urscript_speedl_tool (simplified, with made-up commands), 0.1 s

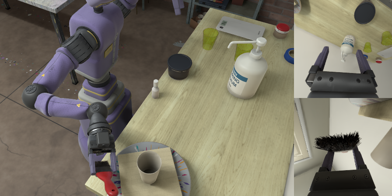R -113 639 283, 20 9 -98, 93 29 21, 45. L 110 464 775, 27 91 -32, 25 26 93, 68. Camera 801, 0 77 64, 100 0 0

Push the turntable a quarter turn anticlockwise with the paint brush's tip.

right: speedl(in_tool([0.017, 0.006, 0.055, -0.51, 0.02, -0.02]), a=5)
right: rq_move(121)
left: speedl(in_tool([0.000, 0.000, 0.000, 0.00, 0.00, 0.00]), a=5)
left: rq_move(0)
